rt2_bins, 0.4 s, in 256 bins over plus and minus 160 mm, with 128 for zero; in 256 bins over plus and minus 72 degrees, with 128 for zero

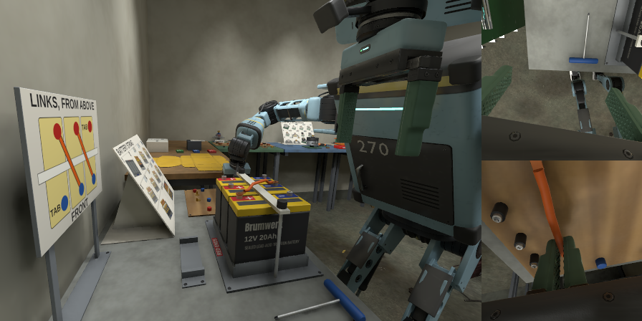R 341 -510 40, -7 -35 -93, 98 -19 0, 7. L 471 176 334, -1 0 -100, -34 -94 0, 110. Base. Camera 751 364 352, -44 -88 -19, -90 44 5

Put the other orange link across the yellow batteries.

0 135 155 188 127 128 110 255 128 128 128 128 128 128 1 128 128 128
